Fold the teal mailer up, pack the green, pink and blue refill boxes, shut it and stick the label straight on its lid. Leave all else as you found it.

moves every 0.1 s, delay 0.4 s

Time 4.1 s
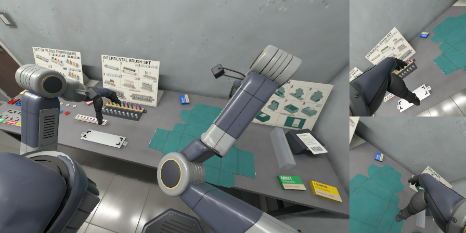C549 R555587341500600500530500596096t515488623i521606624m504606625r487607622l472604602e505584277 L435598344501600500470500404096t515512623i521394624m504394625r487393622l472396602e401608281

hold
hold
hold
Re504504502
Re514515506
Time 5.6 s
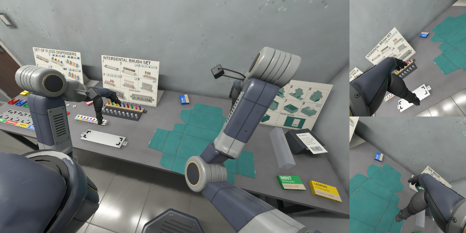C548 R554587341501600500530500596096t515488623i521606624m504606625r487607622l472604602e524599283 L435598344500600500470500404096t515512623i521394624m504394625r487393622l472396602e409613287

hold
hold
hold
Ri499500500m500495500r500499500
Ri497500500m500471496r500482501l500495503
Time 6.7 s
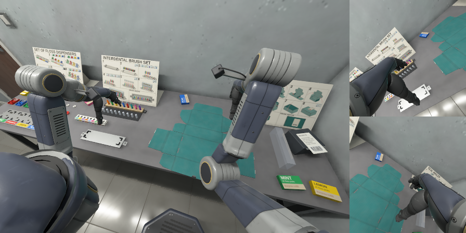C549 R554587341500600500530500596088t515488623i518605624m504576620r488585622l472595607e533603285 L434598344500600500470500404096t515512623i521394624m504394625r487393622l472396602e409613287

Rr500500495l501500496
R500502497t500503501i500492502 L503501499500501500500t500497501i500503501m500503500r500503500l500502501
R493520488502500499500t500511502i500483500e487519480 L521512499500510500500t500489501i500511501m500512500r500512500l500509504e500503493
R485542477504500499500t500511501i500484497e484541457 L542524500500520500500t500492502i500504501m500502500r500506500l500504502e495503485
R482552471505500499500t500512500i500488492e495551443 L552530499500524500500t500497500i500501500m500501500r500501500l500498499e498505488
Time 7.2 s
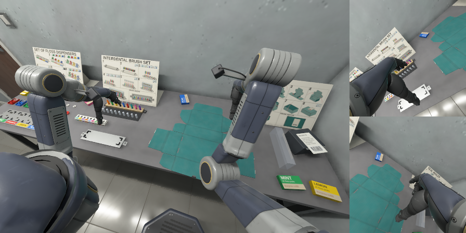C549 R554587341500600500530500596072t515488623i515605624m506544576r490540568l478539562e533603285 L434598344500600500470500404096t515512623i521394624m504394625r487393622l472396602e409613287

R482553471505500498500t500509496i500495492 L555531499501525500500t500497500i500502500m500501500r500503500l500501501e509510496
R482553471505500498500t500510491i500496492 L556532500501526500500t500484501i500510501m500508500r500505500l500504502e517513502
R482553472505500499500t500507490i500496493 L555532501500526499500t500499500i500501500m500502500r500502500l500499499e519512505
R482553472505500499500t500503494 L554532500500526499500t500498500i500500499m500501500r500502500l500502501e518509507
R482554471505499499500t500503495i500499500 L555532500501526500500t500487499i500507500m500504500l500502501
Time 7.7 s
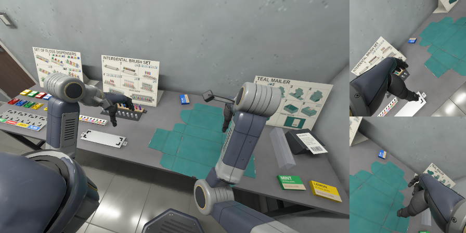C548 R549602333501600505530495595050t515500625i515587621m506543574r490540566l479539560e530618269 L449607344500600499448499415090t515504625i521400625m504399625r487400622l472400604e409615283

R482554471505499499500t499504499i500497500m500500499r500500499l500500499 L555532501501525500500t500501500i500499500m500501500
R482554471505500499500t500502497i500500499m500501500r500500501l501500500 L554532500501525499500t500490500i500506501m500505500e523504517
R482554472505500499500t500501500i500499499r500501500l501500500 L554532500501526499500t500511499i500497499m500499500e523501520
R482551473505500499500t500504500i500496499m500500499r500501498l500500498 L554532501500526500500m500500499e523495525
R488533482t500500498i500501500m500500501r500501500l499500500 L554532501501525500500m500499500e525491528
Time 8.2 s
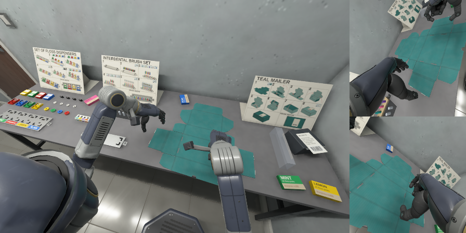C548 R538632318505599515529484595037t516510615i515581612m506543574r490540566l479539560e548636230 L479625345499600499414499449075t515495625i521407626m504404625r488405622l472402606e418620287

R496512493r500500501 L554532500501525499500
Rm500500501l500500501 L554532501501526499500t500501500
Rt500499499 L552530501501525499500
Rl501500500 L533519500501516499500
L512506499
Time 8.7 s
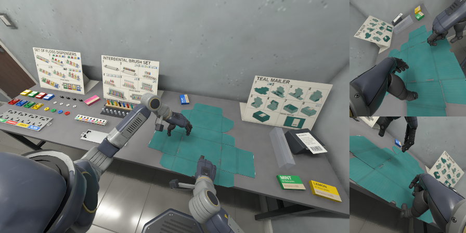C548 R529658305507597524528475593031t515515613i515577611m506544573r490541565l479539558e571634213 L508643346499600499400499495078t515499624i521407625m504406625r488405622l472404607e430618300

hold
hold
hold
hold
R502506498 L503512497499501500500
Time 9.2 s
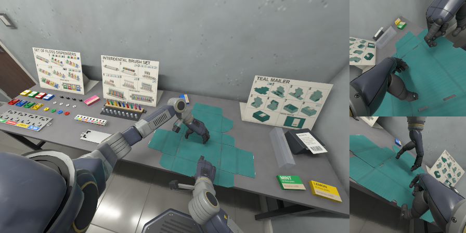C549 R529658305507597523528476593034t515513610i515581611m506544574r490541566l479539560e571633212 L528655346499600500404499529079t515500624i521406625m504406625r488405622l472404607e444613311

R504513497500501500500 L505523494
R503513498 L504522494
R501509500 L501516498
R500506501 L499513499
R501504503 L498515499
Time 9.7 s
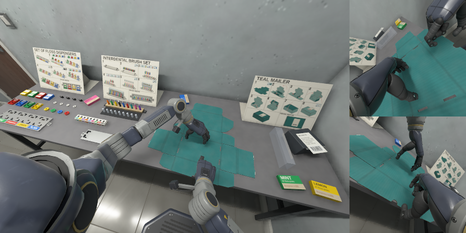C548 R529659305507597523528476593034t515513610i515581611m506544574r490541566l479539560e572633212 L529657346500600500404500529079t515500624i521406625m504406625r488405622l472404607e445614310

R502502505 L498516500
R502501506 L497516500m499498501
R502501506
R502500505501500500500 Lt500498501m499497502
R501498504507501498500 Lt500497500m499496502
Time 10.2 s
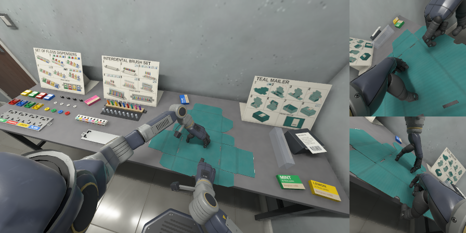C548 R530664306507597523529476593034t515513610i515581611m506544574r490541566l479539560e572633212 L531663346501600500404501530080t515502624i521406625m504408624r488405622l472404607e447616310

R501497502513501496500
R501496501516500495500t500503499 Lt500497500
R500496501517500495500 Li500500501m499496503
R500495501517500495500t500504499 Lm499495503
R501495502517500495500t500505498 Lt500497501
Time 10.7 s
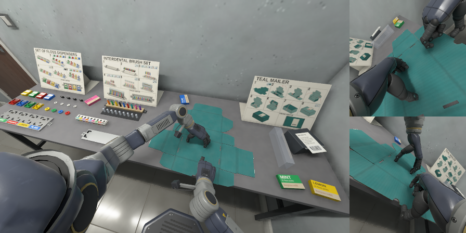C548 R531664308508596527529472591037t515511611i515581611m506544574r490541566l479539560e572633213 L531663346501600501405501530080t515502624i521406625m504408624r488405622l472404607e447616310

R501494502517500495500 Lm499495502
R500493501516500495500t500505498 Lt501497501
R500491501516500495500t501505498 Li500500499
R500491502515500496500
R501490506510500498500 Lt502497501
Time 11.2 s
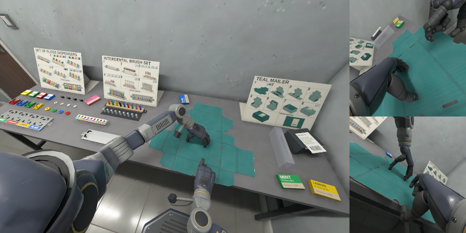C548 R531661308518581556524441577036t515511611i515581611m506544574r490541566l479539560e579631211 L531663347502600501404502529080t514501624i521406626m503406625r488405622l472404607e447616310

R502489509t501504500 Lm500495501
R504488513499501500500 Lm501495501
R504490512495501501500t501499501
R504489512492500503500t500497501
R505489513490500504500 Lt501497500
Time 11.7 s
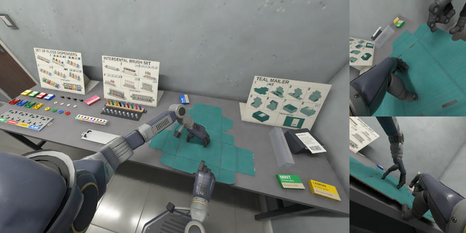C548 R531656307522565572519424563034t514513609i515581611m506544574r490541566l479539560e580631212 L531663347502600501404501529080t514501624i521406625m503406625r488405622l472404607e447616310

R507490515488500504500
R511492517487500504500
R514494519486500504500
R516497521486500504500
R517500521488499504500
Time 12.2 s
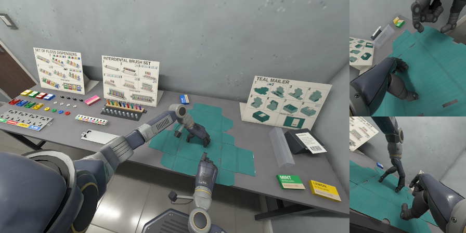C548 R533650314520575563523434571033t515514610i515581611m506544574r490541566l479539560e576632211 L531663347501600501404501529080t515501625i521406625m504406625r488405622l472404607e447616310

R518502521491499503500 Lm500496502
R519504522492500502500
R518507523493500502500
R515509522494500502500
R513512519494500502500
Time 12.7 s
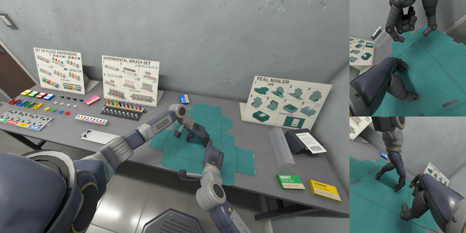C548 R540648322514589544527454584034t515513610i515581611m506544574r490541566l479539560e568634213 L531663347501600501404501529080t515501624i521406625m504405625r488405622l472404607e447616310

R509512516495500502500
R506511512496500501500
R503508507496500501500
R502504502497500501500
R500495495497500501500
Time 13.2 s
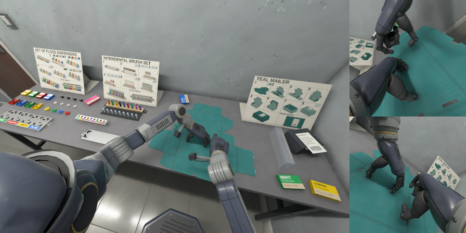C548 R549653333510594532528466590034t515513610i515581611m506544574r490541566l479539560e556636221 L531663347502600501404501529080t515501624i521406625m504406625r488405622l472404607e447616310

R498488488496500501500 Lt501497501
R497487481496500501500
R496489476496500502500
R496493474495500502500
R498497476495500501500
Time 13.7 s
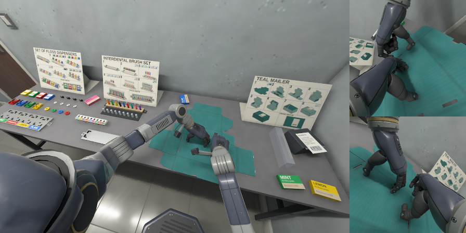C548 R550655336508596525529473592034t515513610i515581611m506544574r490541566l479539560e553637225 L531663346502600501404501529080t515501624i521406625m504406625r488405622l472404607e447616310

R499500480496500501500
R500500484496500501500 Lt501496501
R504491485494500502500
R507483486491500503500
R505487491
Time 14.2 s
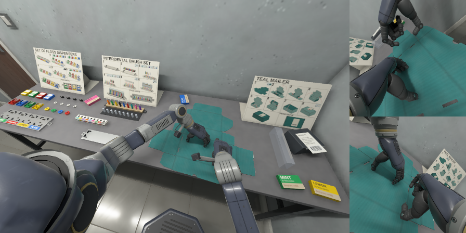C548 R548650323505598518529481594034t515513610i515581611m506544574r490541566l479539560e557636220 L531663347501600501404501529080t515501625i521406625m504406625r488405622l472404607e447616310

hold
R501501501499500500500
Lt501497500
hold
hold
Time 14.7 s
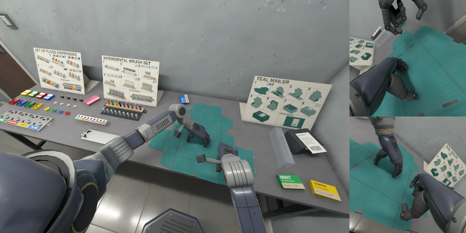C548 R550645314502600508530492595034t515513610i515581611m506544574r490541566l479539560e557636220 L531663347501600501404501529080t515500625i521406625m504406625r488405622l472404607e447616310

R500500500
R490500496
R472499488502500499500
R463505483505499498500
R466516484507499498500
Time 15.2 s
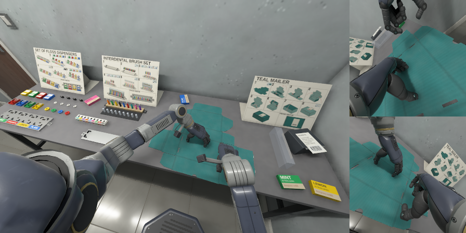C548 R550645314502600507530493595034t515513610i515581611m506544574r490541566l479539560e556636221 L531663347502600501404501529080t515500624i521406625m504406625r488405622l472404607e447616310

R474527487508500498500e531494486
R482534490509500498500
R489529493507500498500
R495514497
Lm500496501
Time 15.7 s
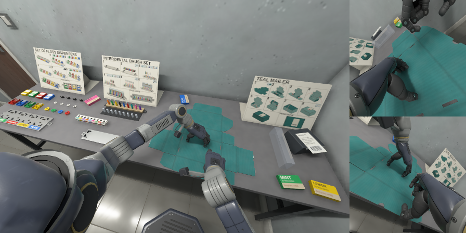C548 R535649308505599516529484594034t515513610i515581611m506544574r490541566l479539560e564635216 L531663347502600501404501529080t515500624i521406625m504406625r488405622l472404607e447616310

hold
R501500501 Lt502497500
hold
hold
R501501501
hold
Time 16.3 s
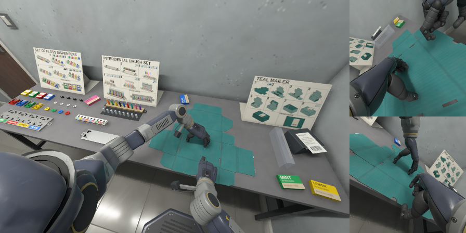C548 R531659305507597523528476593034t515513610i515581611m506544574r490541566l479539560e573633213 L531663347501600501404501529080t515500624i521406625m504406625r488405622l472404607e447616310

R501501501
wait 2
R501506503500499500500 Lt502496501
R501512505
R501513504
R501510502 Lm501497502
R501507502 Lt501496501
R501505504
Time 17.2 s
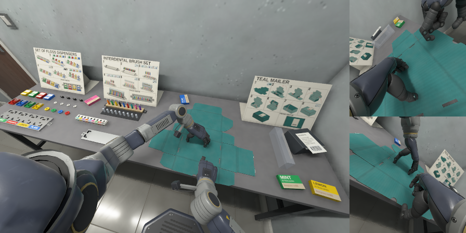C548 R531660306507597523528476593034t515513610i515581611m506544574r490541566l479539560e573633212 L531663347501600501404501529080t515501624i521406625m504405625r488405622l472404607e447616310

R502503505
R502501505 Lt501496501
R501500506
R502500506501500500500 Lm500497502
R502499504507500499500
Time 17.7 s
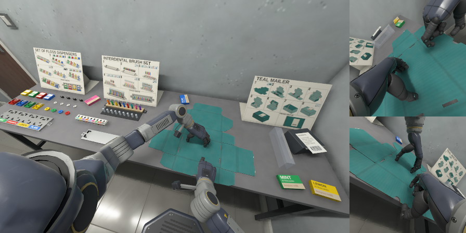C548 R531664307507597523527476593034t515513610i515581611m506544574r490541566l479539560e572633212 L531663347501600501404501529080t515501624i521406625m504406625r488405622l472404607e447616310

R502498502513500496500
R501497502516500495500t500504499
R501496502517500495500
R501496502518500495500t500506499
R501496502518501495500
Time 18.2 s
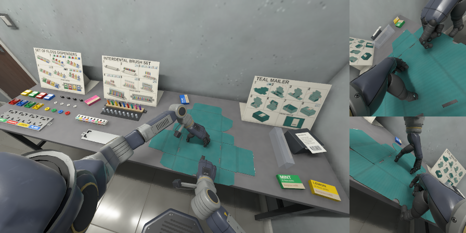C548 R532664309508596527527472592037t515510611i515581611m506544574r490541566l479539560e573633212 L531663347502600501404501529080t515500625i521406625m504406625r488405622l472404607e447616310

R500494502517501496500t500507498e507498504
R500493503517500496500t501508498e506499505 Lt503496501
R501492503517500495500t502508497 Lm502496502
R501492503516500496500t502507498
R501490506510500498500 Lm503497501
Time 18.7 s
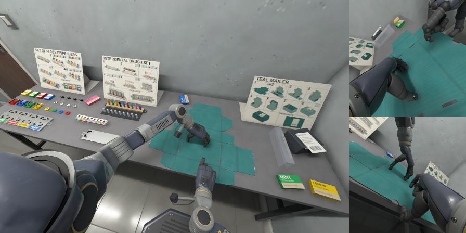C548 R532661308516583554523444579038t515509611i515581611m506544574r490541566l479539560e579631211 L531663347502600501404501529080t514500625i521406625m503406625r488405622l472404607e447616310

R503489510
R504489514499501500500t503505500 Lt504497500
R505490516496501501500t503504501 Lt505497500m504498501
R506490518493500502500t504504502
R508491520491500503500t504503502
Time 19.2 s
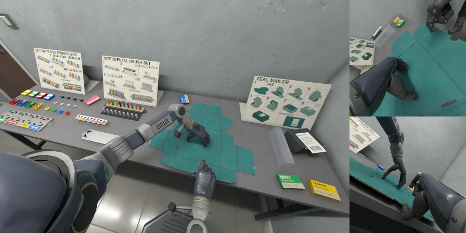C548 R532656308521566572518425563034t514514609i515581611m506544574r490541566l479539560e581630212 L531663347502600502404501529080t514500625i521406625m503405626r488405622l472404607e447616310

R511493523489501504500t504502503 Lt505497501
R513496525488501504500t504502503
R517500526487500503500 Lt506497501m503499501
R520504527486500503500t503499504
R523509527488501503500t500496505 Lm503500501
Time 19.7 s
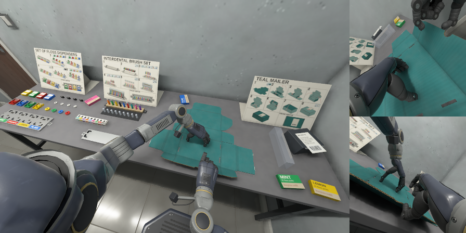C548 R533650313519574565521433571032t514515607i515581611m506544574r490541566l479539560e579631211 L531663348502600502404501529080t514500624i521406625m504405625r488405622l472404607e447616310

R525512527491501502500t497492506 Lt507497501
R526515525492500501500t494488506 Lm502501502
R520509525494499502500t495494502 Lt507497501m501501502
R516509522495500501500t495499500 Lm500501502
R513511521495500501500t495501500
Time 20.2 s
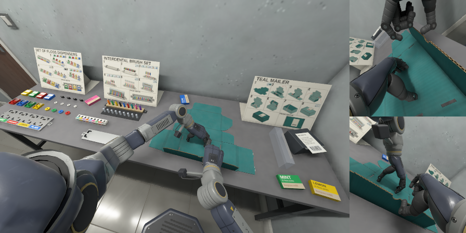C548 R539646324512589545525454585024t522523607i515581611m506544574r490541566l479539560e568635214 L531663347501600502404501529080t514500624i521406625m505404625r488405622l472404607e448616310

R510512517495500501500t496503499
R507512513496500501500t497504498 Lm500501501
R505510509497500501500t498506498 Lt507496500m499502501
R504508506498500500500t498506498
R503501499498500500500t499507498
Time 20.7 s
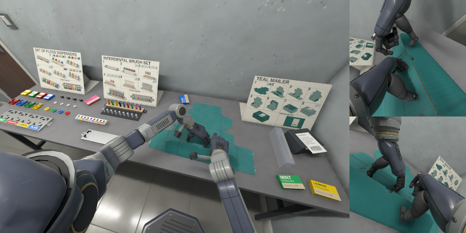C548 R549653335509594532527467591039t516508613i515581611m506544574r490541566l479539560e555637222 L531663347502600501404501529081t515501625i521406625m505405625r488405622l472404607e447615310

R502494492497500501500
R500490484497500501500t500506498 Lt509496501
R496489476497500501500t500503499 Lm501503502
R496492474496500501500
R497496475495500501500t500501500
